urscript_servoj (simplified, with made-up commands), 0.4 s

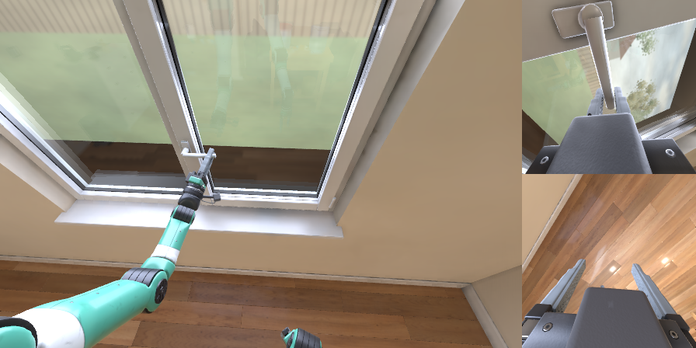R joints -34 43 13 0 -55 34, 335 26 982, 0 0 -100, 0 -100 0, 80. L joints 54 20 62 -28 28 111, 394 641 1321, 73 61 29, -13 -30 95, 18. Torso joints 592. Base. Camera 243 67 1828, 36 57 -74, 84 -54 0
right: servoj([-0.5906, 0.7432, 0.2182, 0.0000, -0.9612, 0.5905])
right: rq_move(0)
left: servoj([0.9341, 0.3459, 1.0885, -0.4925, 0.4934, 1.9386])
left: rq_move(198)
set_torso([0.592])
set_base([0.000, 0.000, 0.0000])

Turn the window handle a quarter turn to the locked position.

right: servoj([-0.5911, 0.7762, 0.1432, 0.0000, -0.9201, 0.5910])
left: servoj([1.0091, 0.3660, 0.9914, -0.7887, 0.5406, 1.8468])
left: rq_move(255)
set_torso([0.591])
set_base([0.000, 0.000, -0.0003])
